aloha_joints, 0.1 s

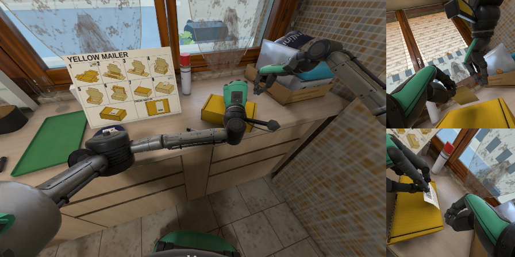R joints 73 42 -49 76 78 -66 -15, 651 -211 135, 11 8 -99, 78 61 13, 0, tips 16 42 124, 24 51 125, 6 50 125, -10 41 60, -22 40 54. L joints 65 9 -80 93 -37 -73 94, 599 -118 158, 87 -16 -47, -48 -4 -87, 0, tips 15 -41 124, 24 -50 125, 6 -54 125, -10 -43 56, -22 -42 51. Torso joints 266. Base. Head 6 40. Camera 128 9 421, 69 8 -72, 11 -99 -1
[1.141, 0.164, -1.396, 1.618, -0.652, -1.273, 1.636, 0.00, 0.015, -0.041, 0.124, 0.024, -0.050, 0.125, 0.006, -0.054, 0.125, -0.010, -0.043, 0.056, -0.022, -0.042, 0.051, 1.281, 0.741, -0.851, 1.326, 1.353, -1.157, -0.261, 0.00, 0.016, 0.042, 0.124, 0.024, 0.051, 0.125, 0.006, 0.050, 0.125, -0.010, 0.041, 0.060, -0.022, 0.040, 0.054, 0.266, 0.000, 0.000, 0.000, 0.106, 0.697]

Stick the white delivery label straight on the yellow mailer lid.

[1.140, 0.167, -1.396, 1.620, -0.652, -1.271, 1.638, 0.00, 0.016, -0.052, 0.120, 0.022, -0.043, 0.123, 0.006, -0.050, 0.123, -0.010, -0.043, 0.056, -0.022, -0.042, 0.051, 1.281, 0.740, -0.851, 1.326, 1.353, -1.156, -0.261, 0.00, 0.016, 0.044, 0.122, 0.024, 0.049, 0.124, 0.006, 0.049, 0.125, -0.010, 0.042, 0.060, -0.021, 0.040, 0.054, 0.266, 0.000, 0.000, 0.000, 0.106, 0.697]
